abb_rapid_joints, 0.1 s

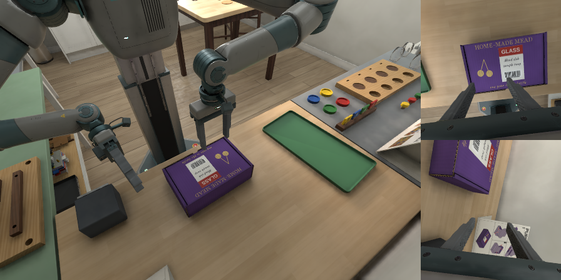R joints 33 61 -85 141 -29 -71 -1, 499 -235 155, 89 15 -42, 42 7 91, 80. L joints 83 23 -100 116 -102 81 -84, 483 42 161, 1 0 -100, 2 -100 0, 80. Torso joints 816. Base. Camera 877 -192 674, -58 32 -75, 53 85 -5
T_ROB_R: MoveAbsJ [32.7,60.9,-85.4,140.6,-29.1,-71.1,-0.9], vmax, fine, tool0;
T_ROB_R: g_MoveTo 79.6;
T_ROB_L: MoveAbsJ [83.4,22.9,-100.3,116.3,-101.8,81.2,-83.9], vmax, fine, tool0;
T_ROB_L: g_MoveTo 80.0;
Set_torso [816.1];
Set_base [0.0,0.0,0.0];

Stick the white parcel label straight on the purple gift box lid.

T_ROB_R: MoveAbsJ [32.6,61.0,-85.4,140.6,-29.1,-71.0,-0.8], vmax, fine, tool0;
T_ROB_L: MoveAbsJ [85.4,33.3,-100.1,121.1,-100.1,81.4,-89.9], vmax, fine, tool0;
Set_base [-0.1,0.0,0.0];
